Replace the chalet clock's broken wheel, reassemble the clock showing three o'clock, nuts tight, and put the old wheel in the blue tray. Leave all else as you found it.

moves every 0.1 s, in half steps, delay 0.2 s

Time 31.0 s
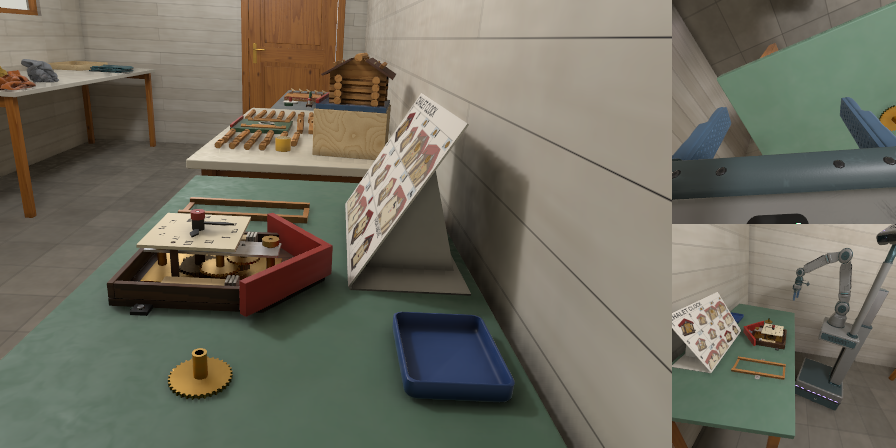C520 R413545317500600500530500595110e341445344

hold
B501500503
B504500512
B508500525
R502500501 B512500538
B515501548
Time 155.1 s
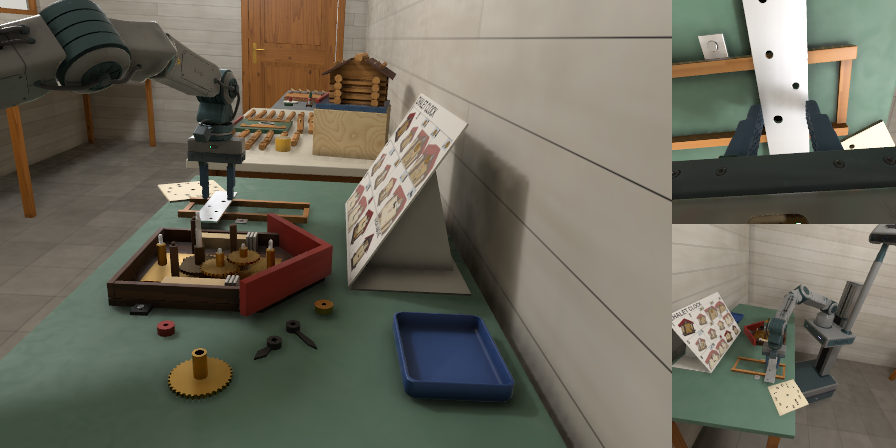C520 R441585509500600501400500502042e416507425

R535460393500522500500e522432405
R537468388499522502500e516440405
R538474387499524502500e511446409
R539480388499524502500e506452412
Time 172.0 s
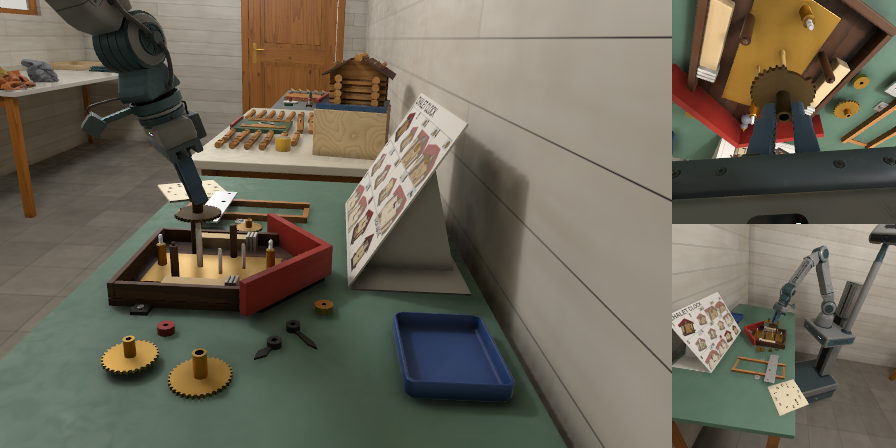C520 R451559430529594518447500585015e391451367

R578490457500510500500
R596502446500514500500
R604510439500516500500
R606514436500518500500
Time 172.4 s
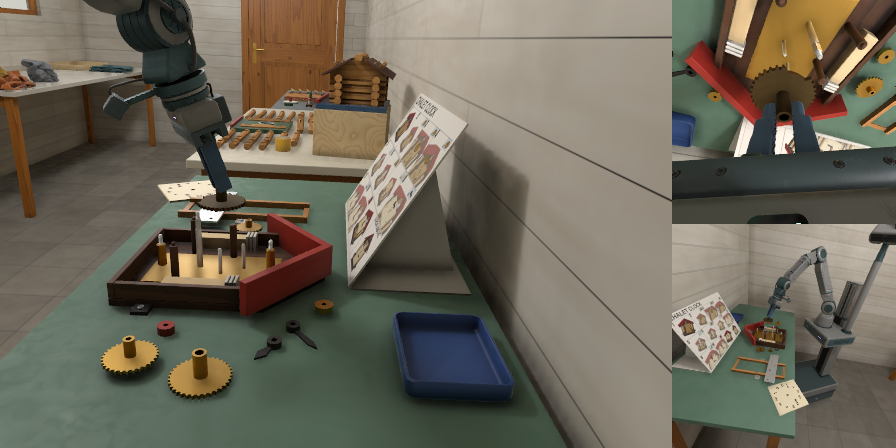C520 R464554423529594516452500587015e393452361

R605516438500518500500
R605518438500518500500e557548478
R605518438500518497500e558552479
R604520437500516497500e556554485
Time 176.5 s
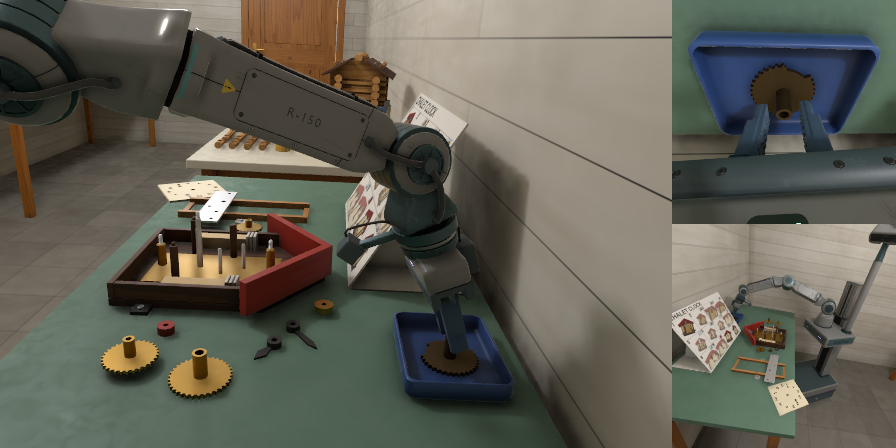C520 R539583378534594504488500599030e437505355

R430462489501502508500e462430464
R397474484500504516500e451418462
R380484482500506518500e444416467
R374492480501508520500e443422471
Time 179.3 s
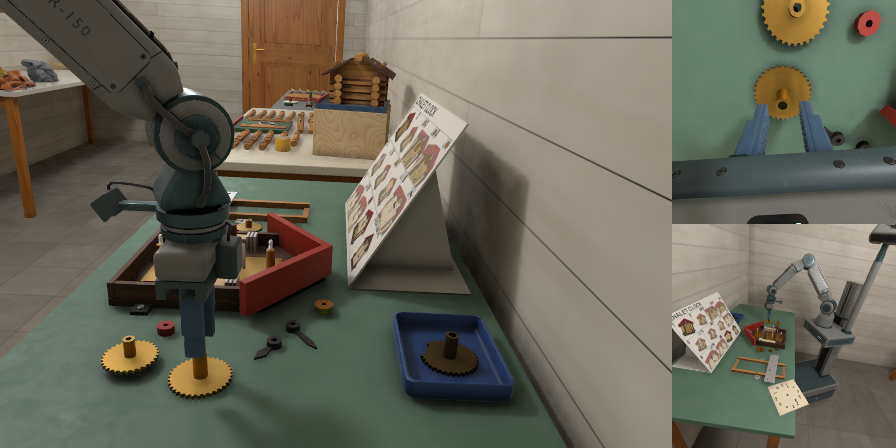C520 R466582365500600500501500600030e406465340

hold
R500500500
R500500500500500500470
hold
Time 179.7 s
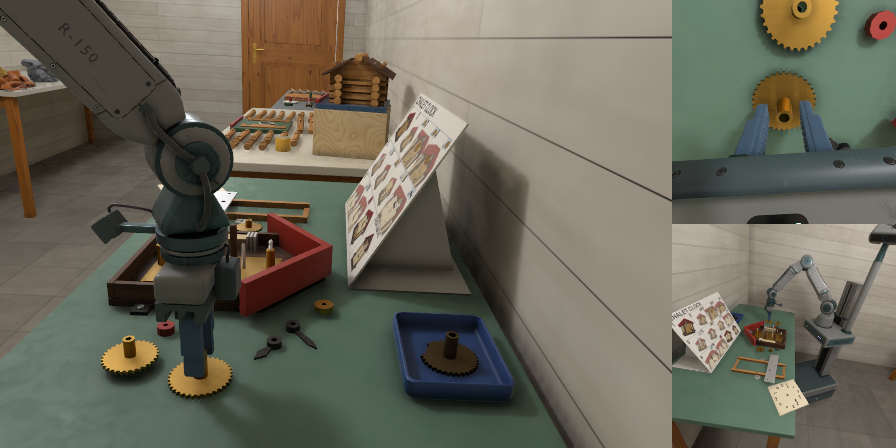C520 R466587365500600500501500600030e408467340

hold
hold
hold
hold
R500482500e490494494
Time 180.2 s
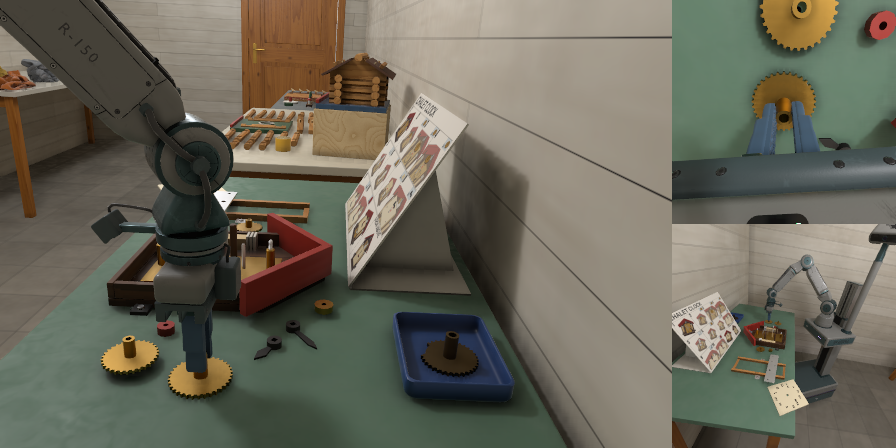C520 R466587365500600500501500600015e408467340

R499462504500498500500e480484496
R493440526500492500500e471472509
R488428550500484500500e466466521
R481426576500478500500e468468530
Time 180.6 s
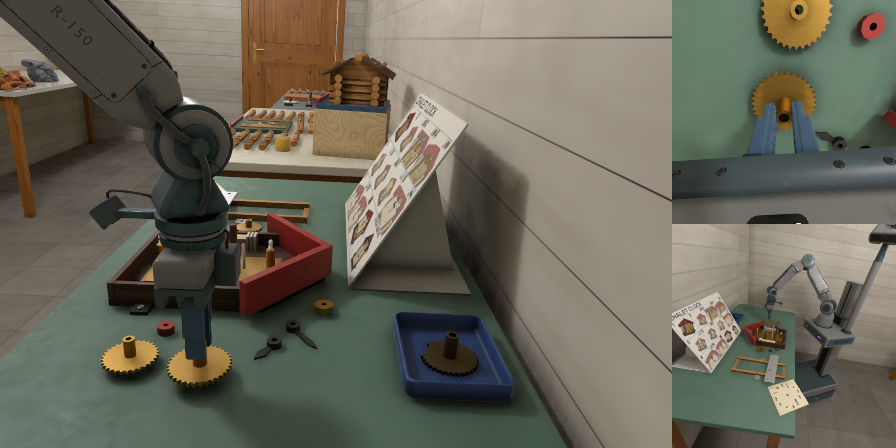C520 R466582366500600500500500600014e406465340

R479434591500474500500e477472536
R477444599500472500500e485480538
R476450604500472500500
R473456607500472500500
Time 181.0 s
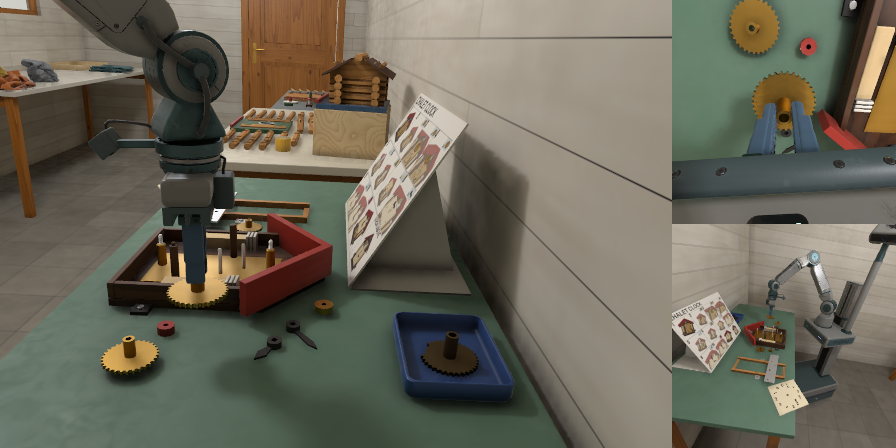C520 R462567383500600500483500599014e400459346

R473462609502472501500
R473468609502472501500
R474474608500472500500e520508538
R474482605500476500500
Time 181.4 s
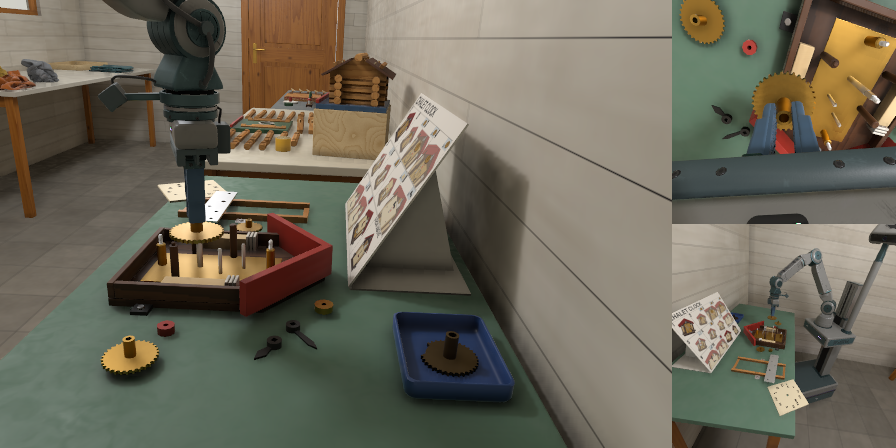C520 R457559404500600500465500594014e399456355

R478492592500482500500
R484508563500488500500
R492518533
R498512511
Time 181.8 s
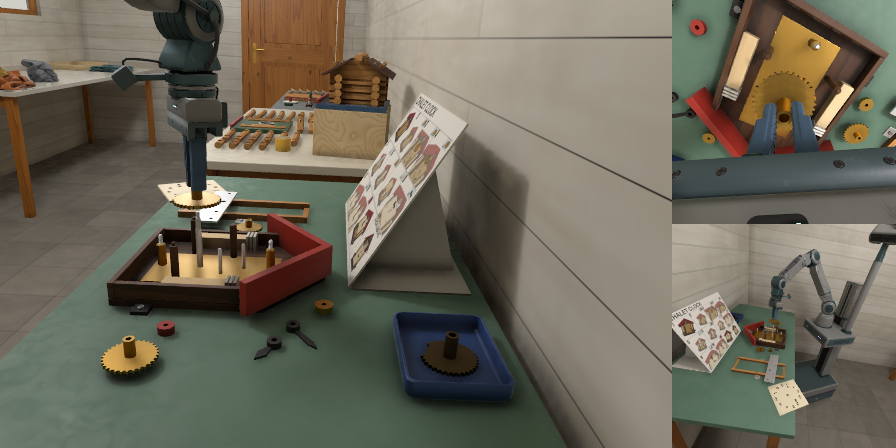C520 R451555428500600499448501585014e403458364

hold
hold
hold
R501512498
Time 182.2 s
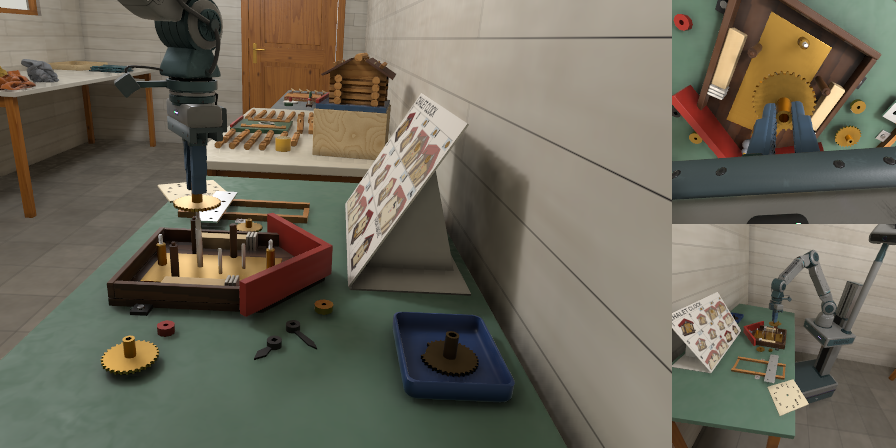C520 R450558430500600499447500585014e405460367

R501522498
R501526498
R500524497
R498516499
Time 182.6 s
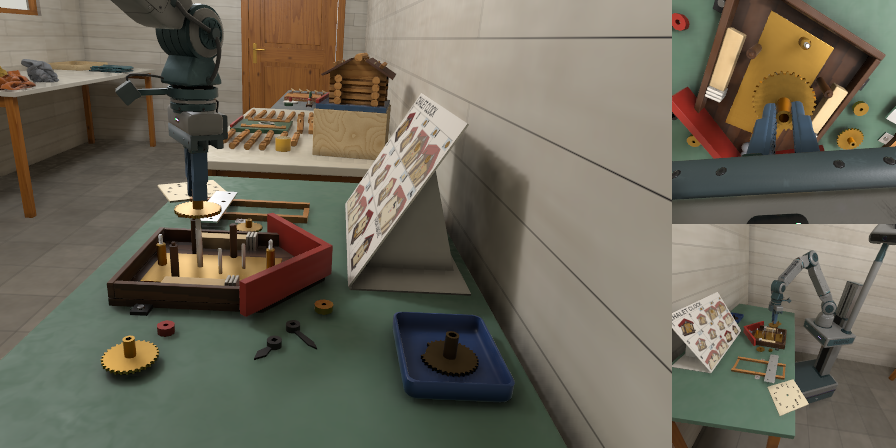C520 R451561430500600500447500585014e406460367

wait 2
R500500500
R500498500
R500500500
R500502500
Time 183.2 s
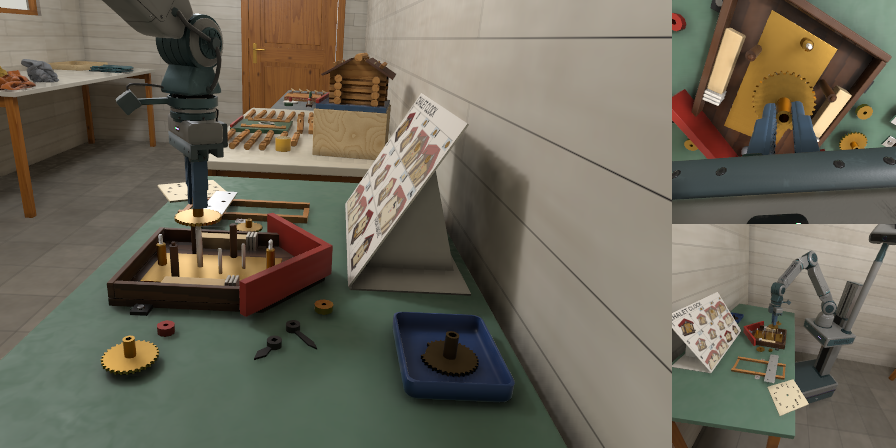C520 R451563430500600499447500585014e407461367

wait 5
R501502498
hold
R502502501
hold
R500502503
R497502503
hold
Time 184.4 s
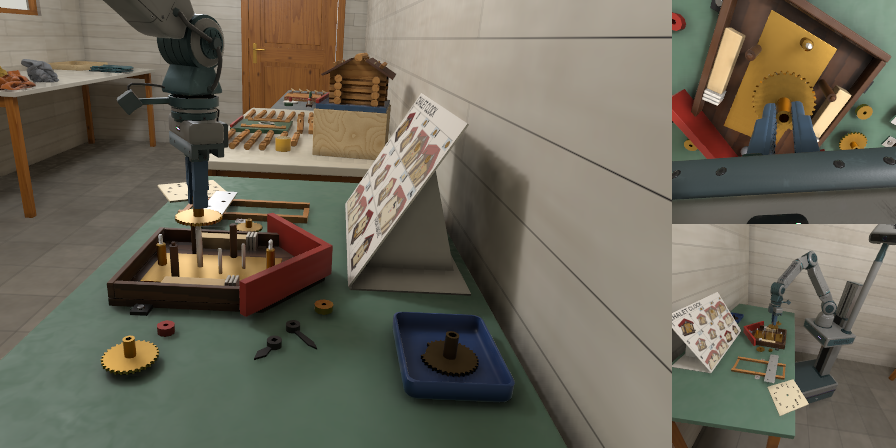C520 R451563430500600499447500585014e407462368

R498502499
R498500496
hold
R501498496
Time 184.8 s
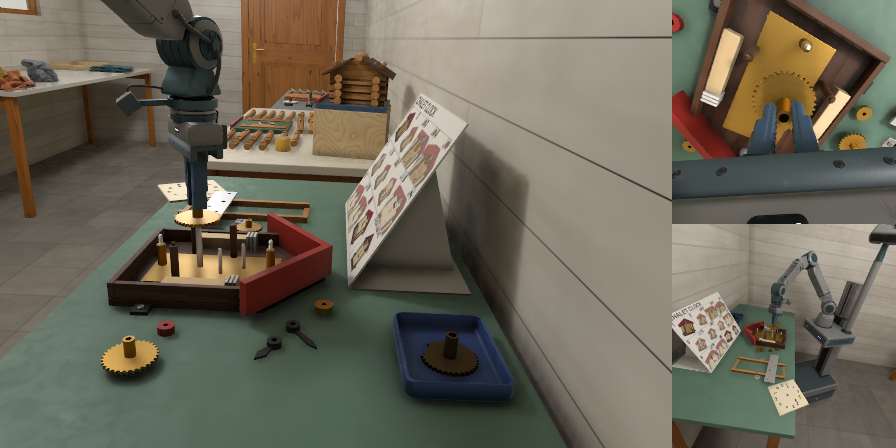C520 R450564430500600499447500585014e407462368

R503498497500500500500
hold
hold
R503498500
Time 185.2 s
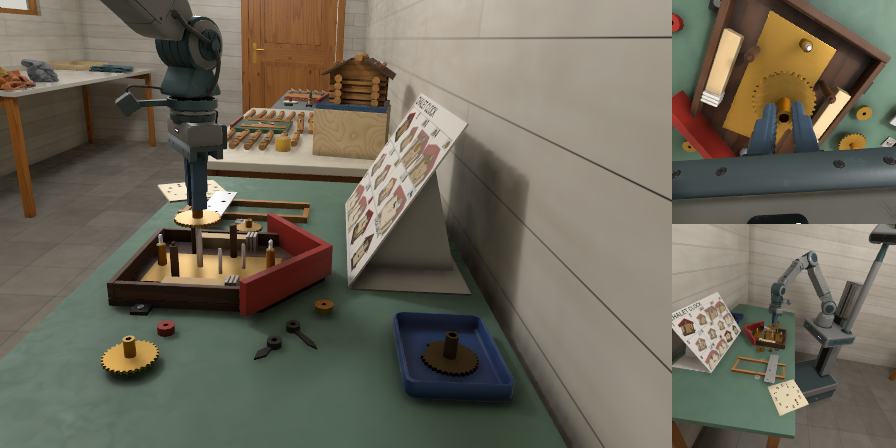C520 R450564430500600500447500585014e407461367

hold
hold
R501498498
hold
hold
R500498500
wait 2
R500514500e511510496
R500532500
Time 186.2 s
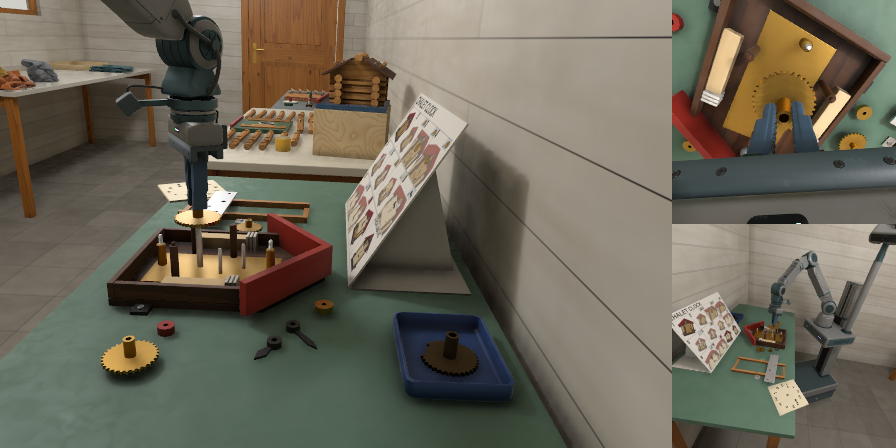C520 R451564430500600500447500585014e407461368

R500546500
R500550500
R500552500
R500550500
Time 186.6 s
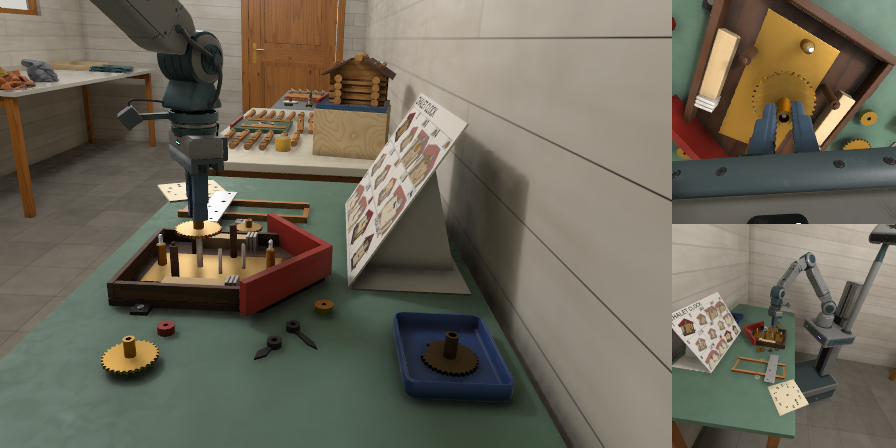C520 R451570430500600500447500585014e410464368

R501546498
R501538498
R500522500
hold
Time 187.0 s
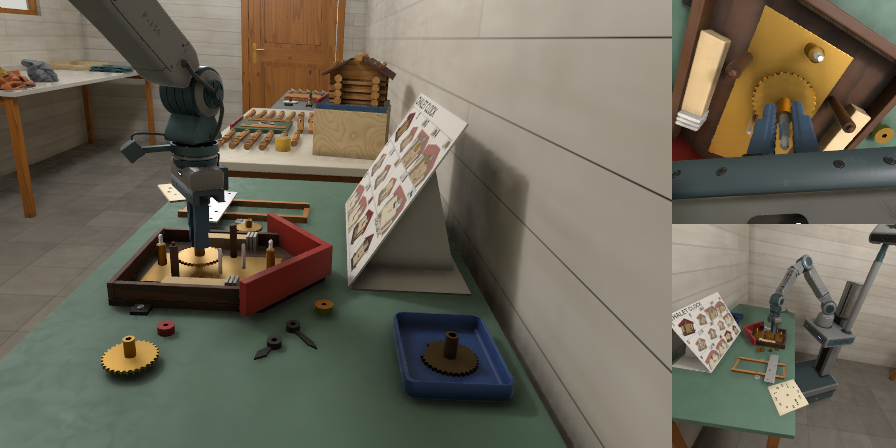C520 R451581430500600500447500585014e415469371

hold
R500502500502500501516
hold
hold
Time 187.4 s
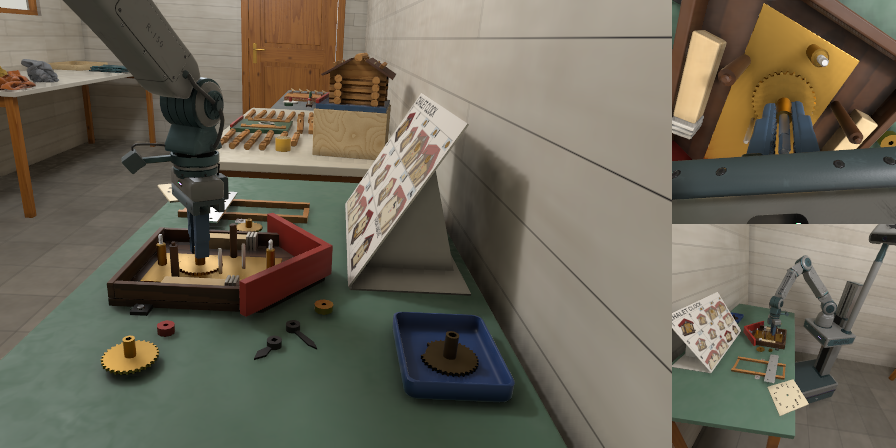C520 R451583430500600500447500585014e416470371

R500500500500500500500
R500490500
R500472500
R500446500e479478484
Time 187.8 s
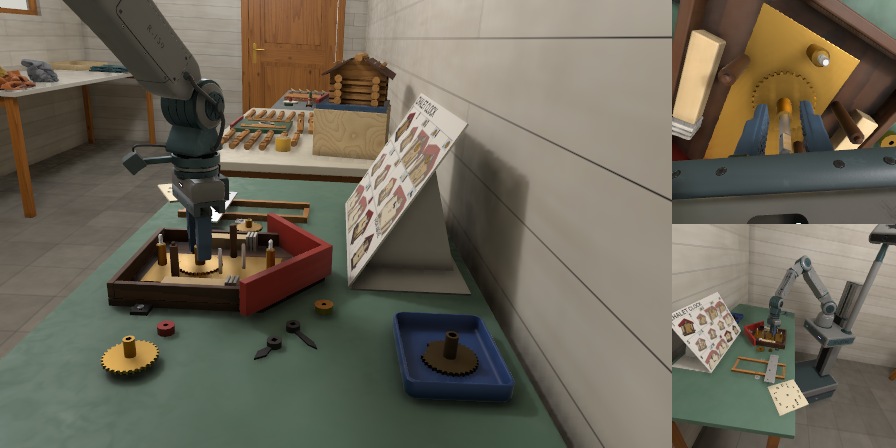C520 R451584430500600500447500585030e416470371

R500418500e467468479
R500410497e462464480
R500418494e464468484
R497442473e464472477
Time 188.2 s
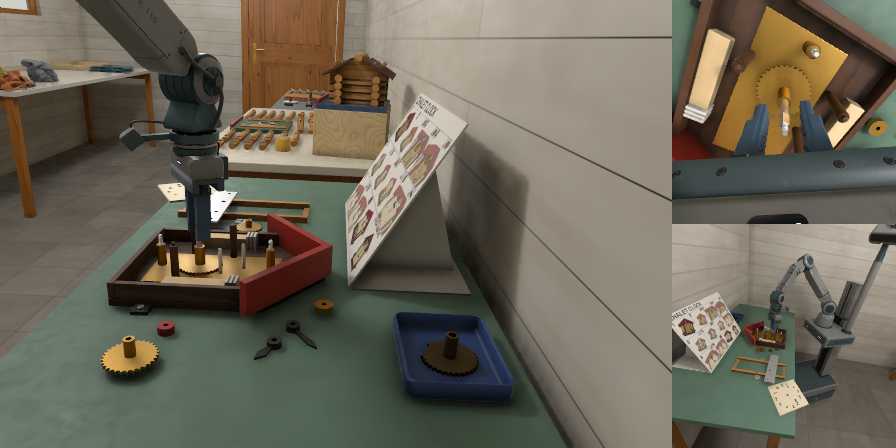C520 R451573430500600500447500585030e412465368

R495466442e461472463
R491486410500502500500e456472450
R490502390500504500500
R489512382
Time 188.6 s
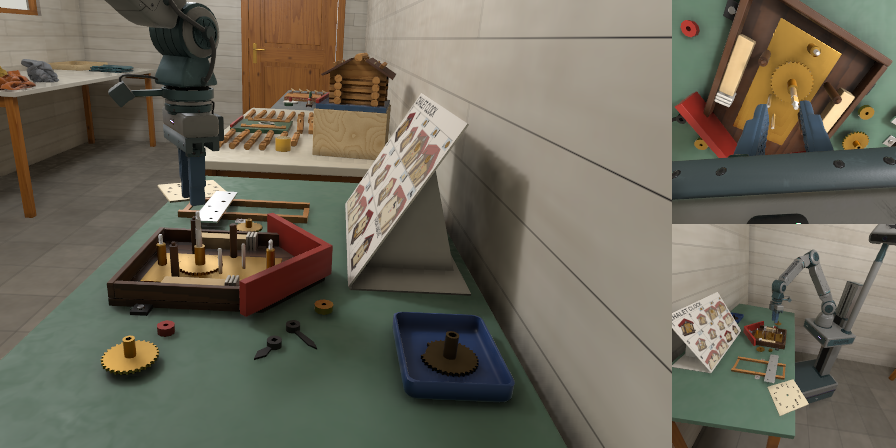C520 R450560424500600500447500585030e403458363

R489520379500502500500
R489530382500504500500
R490538384e477496453
R490548393499502502500e491506455
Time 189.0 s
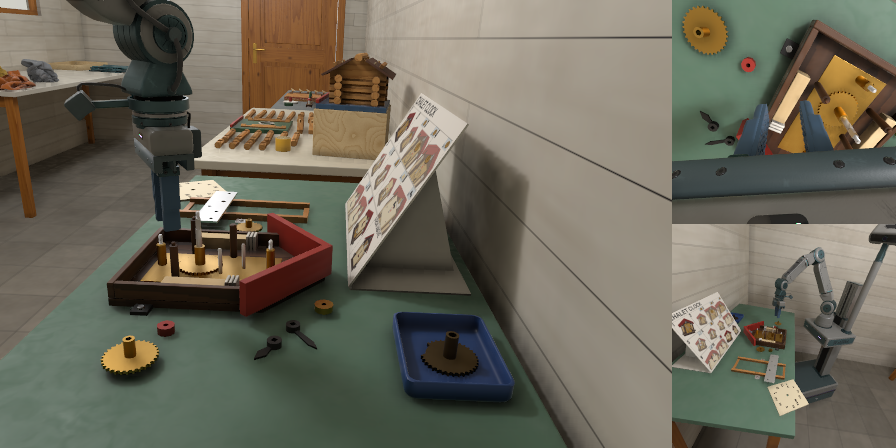C520 R448562399500600501449500586030e393453352

R491560404499502502500e504514459
R493562430498502499500e515518468
R495552461498502499500
R498532485
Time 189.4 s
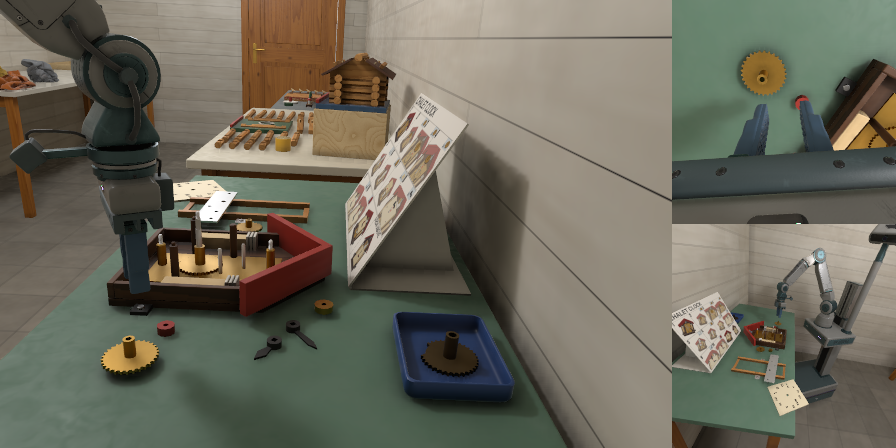C520 R445572376500600501450499587030e390454342

R501514496
hold
hold
hold
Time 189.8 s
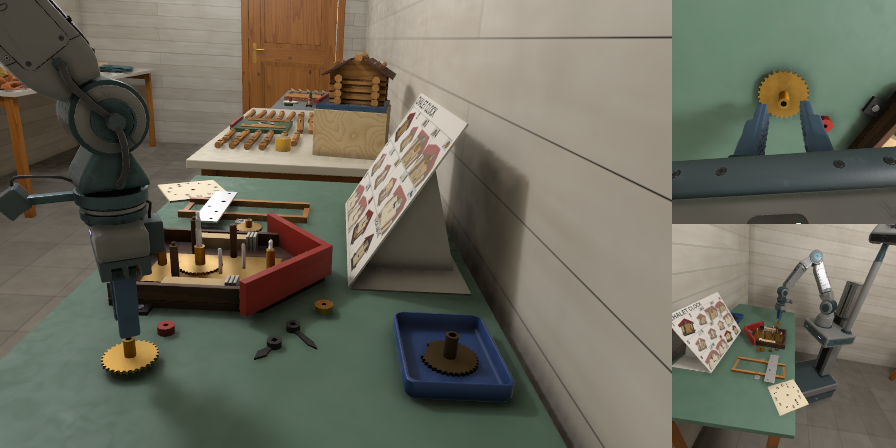C520 R445580371500600500451500587030e394457339

R500514500
R498528499
R500534500
R500532500
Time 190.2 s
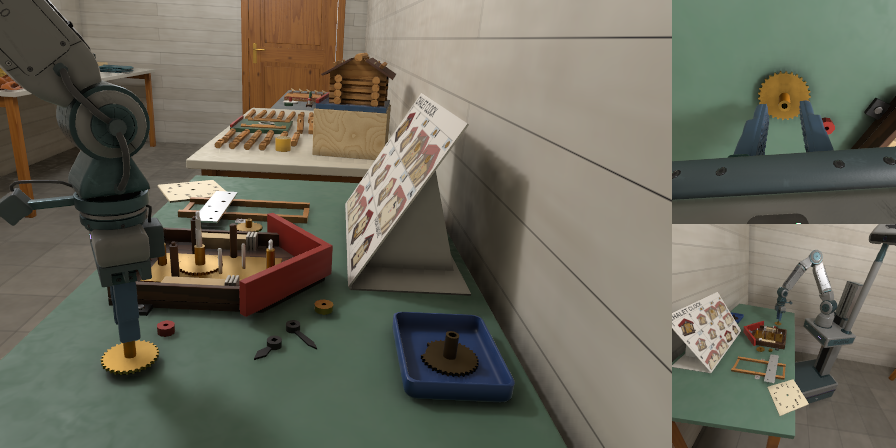C520 R445582370500600500451500587030e394457339

R499520502
hold
hold
R500500500500500500470
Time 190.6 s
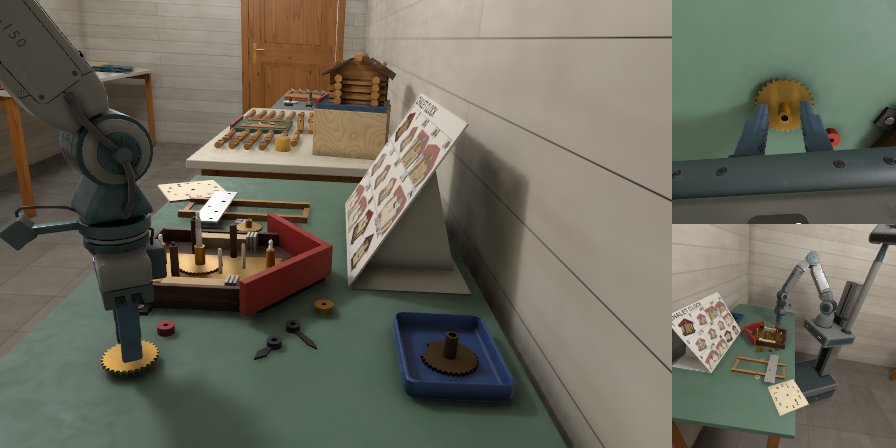C520 R445587370500600500451500587030e399460340

hold
hold
hold
hold
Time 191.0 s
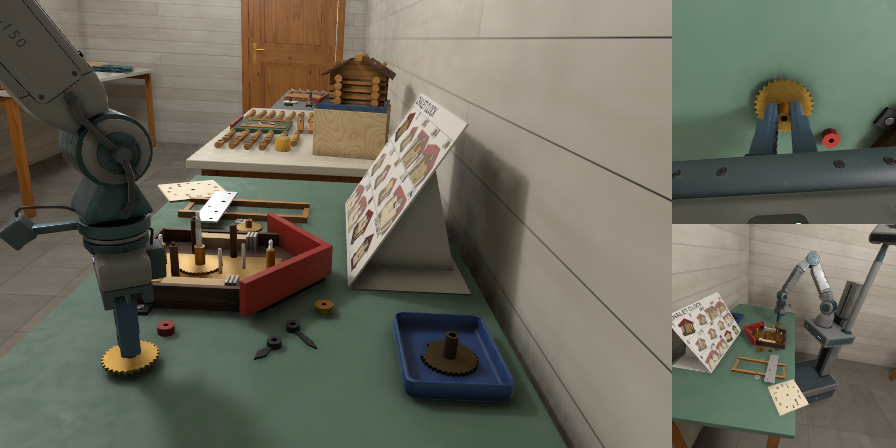C520 R445587371500600500451500587012e399460340

hold
R500482500
R502462504500498500500
R507438525500490500500
R513426549500482500500
R520428574500474500500e491490516
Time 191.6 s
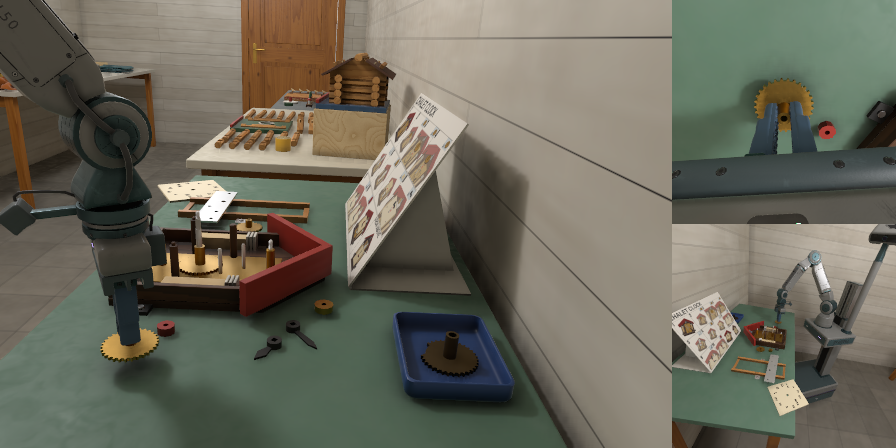C520 R445582371500600500450500587012e396458340

R525440593500470500500
R531458604500470500500
R531472610500470500500
R530484611502470501500
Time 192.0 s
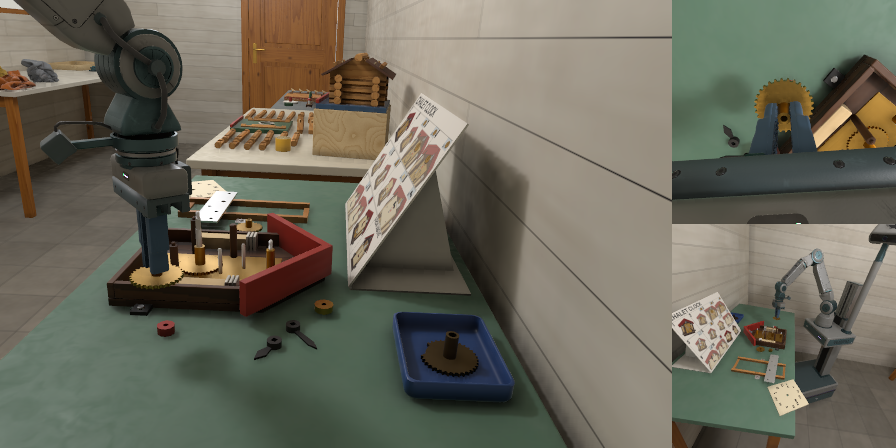C520 R450567388500600500434500575012e394456344

R530494611503470500500
R528506607501474498500e564544545
R526516595501478498500
R518524564501486498500
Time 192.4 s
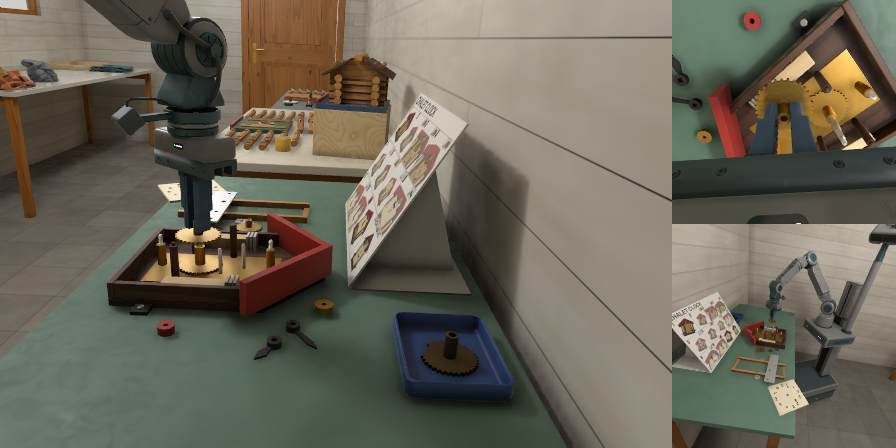C520 R456565410500600500420500561012e406461353

R509524532500494500500
R502516510
hold
hold
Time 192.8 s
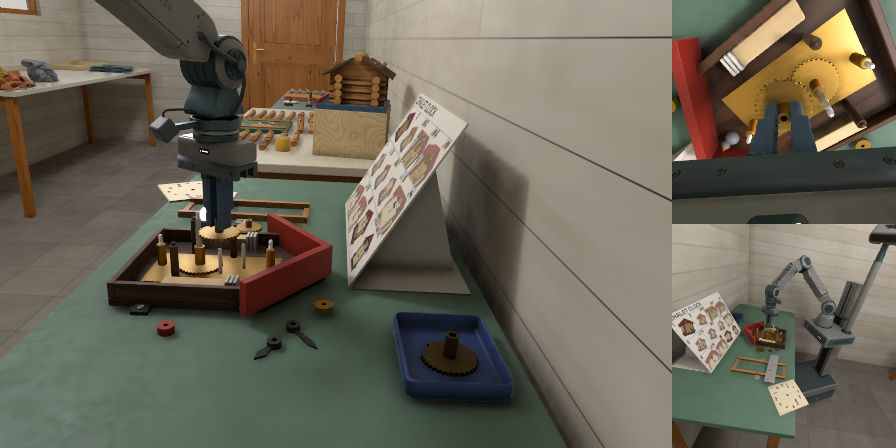C520 R460570425500600500414500551012e416469361

hold
hold
R500508500
R500516500
R501520498
